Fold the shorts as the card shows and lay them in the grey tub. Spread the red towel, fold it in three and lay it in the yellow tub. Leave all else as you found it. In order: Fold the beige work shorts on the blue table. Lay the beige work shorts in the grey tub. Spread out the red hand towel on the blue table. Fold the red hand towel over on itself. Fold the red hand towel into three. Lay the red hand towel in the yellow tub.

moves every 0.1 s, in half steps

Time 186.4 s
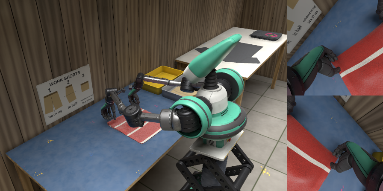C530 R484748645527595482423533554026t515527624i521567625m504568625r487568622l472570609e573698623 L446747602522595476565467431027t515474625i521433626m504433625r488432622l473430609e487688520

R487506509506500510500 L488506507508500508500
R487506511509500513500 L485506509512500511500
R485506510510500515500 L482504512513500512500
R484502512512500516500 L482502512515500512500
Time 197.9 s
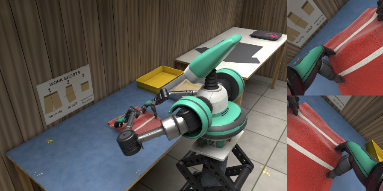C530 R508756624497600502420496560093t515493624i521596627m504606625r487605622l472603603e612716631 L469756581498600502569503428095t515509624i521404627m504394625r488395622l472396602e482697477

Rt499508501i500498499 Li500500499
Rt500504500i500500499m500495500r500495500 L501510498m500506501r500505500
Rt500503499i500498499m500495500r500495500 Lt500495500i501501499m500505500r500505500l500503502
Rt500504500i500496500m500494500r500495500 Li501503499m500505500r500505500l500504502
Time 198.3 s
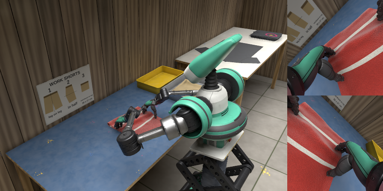C530 R508756624497600502420497560087t515497624i521596625m504602625r487599622l472601604e612716631 L469756581498600502569503427089t515504624i521403625m504398625r488401622l472400605e482697477

Rt500505500m500494500r500495500l500503498 Lt500495500i500504500m500505500r500505500
Rt500507500i500494500m500494500r500495500 L500508500t500493500i500506500m500506500r500505500l500502501
Ri500494500m500493500r500495500 Lt500493500i500507500r500505500l500502501
Rt500507500i500494500m500493501r500495500 Lt500492500m500506500r500505500l500502501
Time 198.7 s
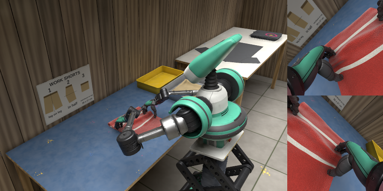C530 R508756624497600502420497560077t515502624i521592625m504597624r487593622l472604602e612716631 L469756581498600502569503428079t515499624i521408625m504402625r488407622l472403606e482697477

Rt500507500i500493500m500494501r500495500l500501500 Lt500492501i500507501m500506501r500505500l500503501
Rt500507501i500493501m500494501r500495500 L501510498t500492501i500507501m500506501r500505500l500504502
R502510499t500507501i500493501r500495500 Lm500506501r500505500
Rt500506500i500494500m500495500r500495500 L501510498m500505500r500505500l500505502
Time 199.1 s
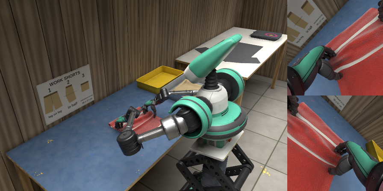C530 R508756624497600502420496560067t514508624i521587626m504593625r487587622l472605602e612716631 L469756581498600502569503427070t515494624i521413626m504407625r488413622l472407608e482697477

Rt501504500m500495500r500495500 Lm500505500r500505500l501508501
R500510500m500495500r500495500 Li500504500m500505500r500505500
Rt501504500i500494500m500495500r500495500 Lm500505501r500505500l500505500
Rm500495500r500495500 Lm500505500r500505500l500505500
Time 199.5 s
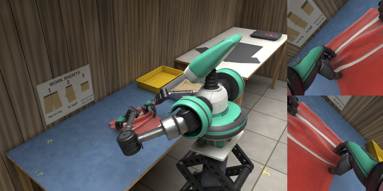C530 R508756624497600502420497560061t515510624i521583625m504589625r487581622l472605602e612716631 L469756581498600502569503427066t514494625i521415626m504410625r488419622l473416609e482697477

Rm500495500r500495500 L501508498t501501500i500504500m500505500r500505500l500505500
Rt500504500i500495500m500495501r500495500 Li500504500m500505500r500505500l500505500
Rt500504500i500495500m500495501r500495500 L501510498i500504500m500505500r500505500l500505500
Ri500495500r500495500 Li500505500m500505500r500505500l500505500
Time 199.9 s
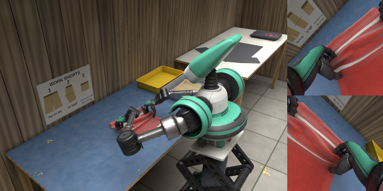C530 R508756624497600502420496560054t515513624i521580625m504585625r488575622l472605602e612716631 L469756581498600502569503427064t515494625i521418626m504413625r488425622l473423609e482697477

Rt500504500i500495500m500495500r500495500 Lm500505500r500505500l500505500
Ri500495500m500495500r500495500 Li500505500m500505500r500505500l500505500
Rt500504500i500495500m500495500r500495500 Li500505500m500505500r500505500l500505500
Ri500495500m500495500r500495500 Li500505500m500505500r500505500l500505500
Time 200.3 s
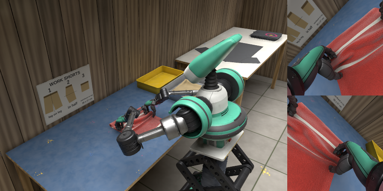C530 R508756624497600502420496560048t515515624i521576625m504581625r488569622l472605602e612716631 L469756581498600502569503427060t515494625i521422626m504417625r488431622l473429609e482697477

Rt500503500i500495500m500495500r500495500 Li500505500m500505500r500505500l500505500
R502508499t500503500i500495500m500495500r500494500 Li500506500m500505500r500505500l500505500
Rt500504500i500495500m500495500r500494500 Li500506500m500505500r500505500l500505500
R502510499i500495500r500494500 Li500506500m500505500r500505500l500505500
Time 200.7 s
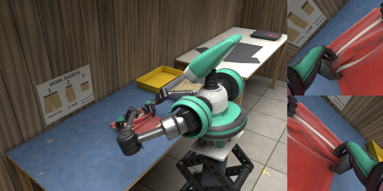C530 R508756624497600502420496560041t515518624i521572626m504576625r488563622l472605602e612716631 L469756581498600502569503427056t515494625i521426626m504422625r488437622l472435609e482697477

Rt500504500i500495500m500496500r500494500 Li500507500m500505500r500505500l500505500
Ri500494500m500496500r500494499 Li500507499m500505500r500505500l500505500
Rt500504500i500494500m500496501r500493499 Li500507499m500505500r500506500l500505500
Rt500504500i500494500m500496501r500494499 Li500507500m500505501r500506500l500505500
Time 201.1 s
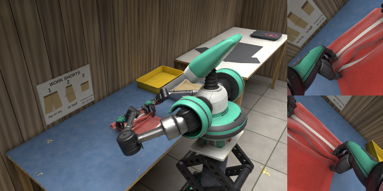C530 R508755624497600502420496560036t515519625i521569626m504573625r487556622l472605602e612716631 L469756581498600502569503427050t515494625i521432625m504427625r488443622l472441609e482697477

Rt500505500i500493499m500495500r500495500 Li500505500m500504500r500506500l500505500
Rt500505500i500492500m500494500r500495500 Li500505500m500505500r500506499l500505500
R502510499t500506500m500494500r500495500 Li500507500m500505500r500506499l500505500
Rt500507499i500498499m500495500r500494500 Lm500505500r500506499l501505500
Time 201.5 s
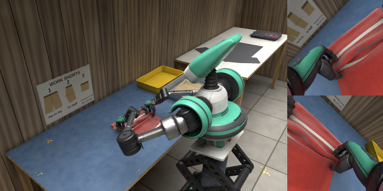C530 R508755624497600502420496560031t515520625i521565627m504568626r487552622l472605602e612716631 L468756581498600502569503427045t515494625i521437626m504432625r488450622l472447609e482696477

Rt500502499m500494499 Li500507499m500505500l501505500
Rm500494500 Li500508499m500505500
L503510497i500508499m500505500
Rt501506499i500498499m500499499r500506500 Lm500505500
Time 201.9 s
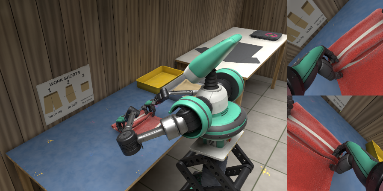C530 R508755624497600502420496559028t514521624i521564625m504565626r487547622l472605602e612716631 L469756581498600502569503427038t515494625i521444626m504438625r488453621l473451609e482696477

Rt502522495i499490497m500495497r500512500l500499501 Li500507499m500505500
Rt504535488i499483494m500491496 Li500506499m500505500
R502508501t505537484i499480493m500490496l500498501 Li500506499m500505500
Rt504531486i499481493m501490497r500503501l500498501 Li500505499m500504500
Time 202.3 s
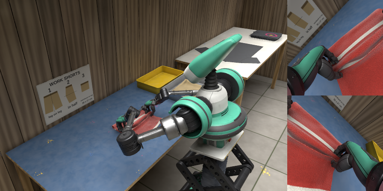C530 R508756624497600502420497559011t515535622i521561624m504562624r487557621l472601604e612716631 L469756581498600502569503427033t515494625i521450625m504444625r488453621l473452609e482696477

Ri499481493r500501501l500497501 L501510498i500504499m500504500
Rt504530486i499480493m501490497r500500501l500497502 Lm500504500
R502510501t505531485i500479492m500489496r500499500l500497502 Lm500504501
Rr500498500l500497501 Lm500504501
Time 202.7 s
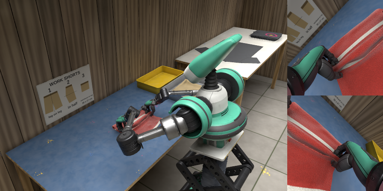C530 R508756624497600502420496560010t516534623i523559625m504560624r488556621l472596606e612716631 L469756581498600502569503427029t515494625i521453624m504448625r488453621l473452609e482696477

Rt504532484i499479492m500489496l500498501 Lm500504500
Rl500497501 Lt500479499i499501500m500501499
Rt503533484m500489496r500498500l500497501 Lt502463494i498509496m500504497
Rt503534483i495480491l500498501 Lt504451486i497517491m501509495
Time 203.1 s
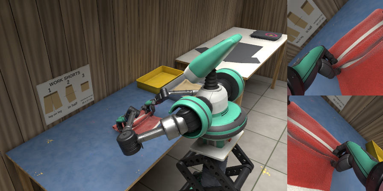C530 R508756624497600502420496560010t517534623i524558625m504559625r488555621l472591608e612716631 L469756581498600502569502427009t516477624i520457623m504450624r488453621l473452609e482697477

R503508497i495479491m500489496r500498500l501495502 L501510498t504456483i498519489m501512495
R502510499r500498500 Lm501512495
Rl501497501 Lt504460483m500513495
Rt505535483i501478491m501489496
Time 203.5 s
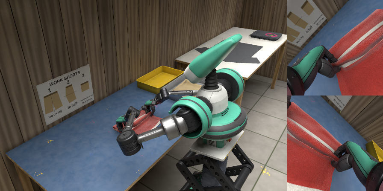C530 R508755624497600502420496559010t515534623i519559625m504558625r487554622l472588610e612716631 L469756581498600502569503427005t517473624i521455624m505452625r488453621l473452609e482697478

Lt504460482m500513494
Ri499477490m501489495r500498500
Rt503536482i494479491m501488495
L501510498
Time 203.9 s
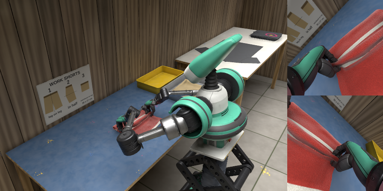C530 R508755624497600502420497560009t517533623i525557625m505558625r487553622l472588610e612716631 L469756581498600502569503427005t517473624i521455624m505452625r488453621l473452609e482696478

R502510501i496478490r500498500
Rt503537482
hold
Ri496478490
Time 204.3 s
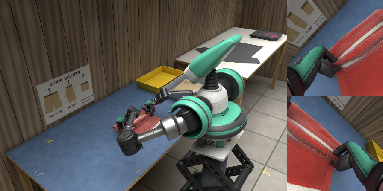C530 R508755624497600502420497559009t516533624i523558626m505557625r487552622l472588610e612716631 L469756581498600502569503427005t517473624i521455624m505452625r488453621l473452609e482696478

Rt504537481i497477490m500488495 L499510498
R501508502
R501510502
Ri500476489r500498499
Rt505538481
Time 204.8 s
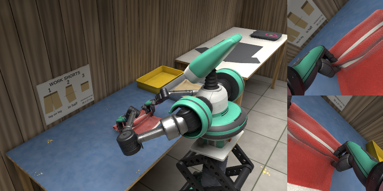C530 R508755624497600502420497559009t515533624i520558626m504557625r487552622l472588610e612716631 L469756581498600502569503427005t517473624i521455624m505452625r488453621l473452609e482696478

hold
hold
hold
hold
R502508501
hold
R501510502
Rm500488494
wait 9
Rt504533485i498480492m501492496r500502501l501502499 Lt503464486i498515492m500507496r499496502l498496501
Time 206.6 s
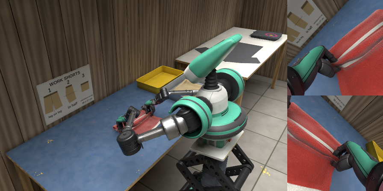C530 R508755624497600502420497559009t516533624i521558626m504557625r487552622l472588610e612716631 L469756581498600502569503427005t517473624i521455624m505453625r488453621l473452609e482696478

Rt500507499i500504501m500512502r499520504l501507498 Lt500489499i501489503m498483503r498482505l494478503
Rt500471503i501535502m500538502r497541503l500512495 Lt499520503i501454504m499460504r498453504l496457499
R501510502t501458500i503542500m500542501r500545501l500512495 Lt498540499i501449501m500448502r497446499l501454493
Rt501455496i502543495m500537498r499538496 Lt499544497i499445495m501453499r502454494l504467491
